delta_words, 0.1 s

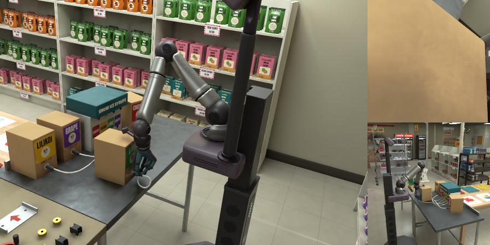R -130 840 1274, -24 91 -35, 51 42 75, 11, tips 14 33 124, 22 59 126, 6 60 124, -10 43 56, -22 42 51. Base. Camera 885, 4 41 91, 100 -9 0

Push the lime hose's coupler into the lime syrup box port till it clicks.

R left 12 up 1 away 1 tipleft 1 close 11t504527489i498480492m500490496r500499500l501499500 B500500500
